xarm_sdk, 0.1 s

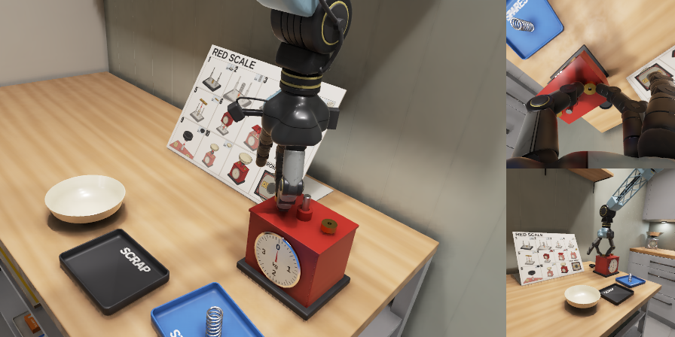R 643 -427 155, 0 0 -100, 93 38 0, 19, tips 0 -24 175, 30 106 171, 0 19 177, -30 105 171. Camera 72 -541 514, 84 25 -49, 34 -94 9
arm.set_servo_cartesian([642.6, -426.6, 155.3, 180.0, -0.3, 112.2])
arm.set_gripper_position(108)
arm.move_thumb(0.0, -23.8, 175.2)
arm.move_index(30.3, 105.9, 170.9)
arm.move_middle(0.0, 18.8, 177.4)
arm.move_ring(-30.3, 105.2, 170.9)

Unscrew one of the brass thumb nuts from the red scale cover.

arm.set_servo_cartesian([642.9, -427.8, 155.2, 180.2, -0.3, 111.7])
arm.set_gripper_position(114)
arm.move_thumb(0.0, -24.4, 175.1)
arm.move_index(30.3, 109.6, 168.7)
arm.move_middle(0.0, 19.1, 177.1)
arm.move_ring(-30.3, 108.6, 168.2)
